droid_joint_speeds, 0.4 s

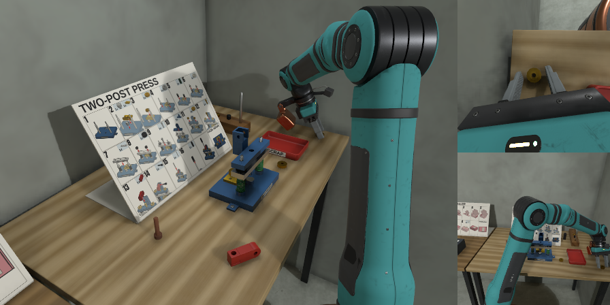R joints 72 16 101 -29 75 -61, 173 -686 17, -50 0 -87, 0 100 0, 46. Camera 245 383 530, 20 -84 -51, -97 -24 1

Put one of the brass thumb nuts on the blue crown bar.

[0.00, 0.00, 0.00, 0.00, 0.00, 0.00, 0.83]
